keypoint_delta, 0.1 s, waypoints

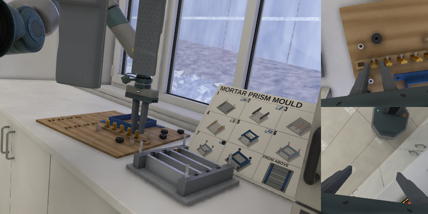R -30 14 233, 0 100 0, 21 0 98, 128. L -50 306 1072, 0 100 0, -79 0 61, 28. Base. Camera 361, 2 19 98, 99 -13 0

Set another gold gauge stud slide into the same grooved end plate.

R499500499501500500501500500 L500500500522501482478501517 B500500500
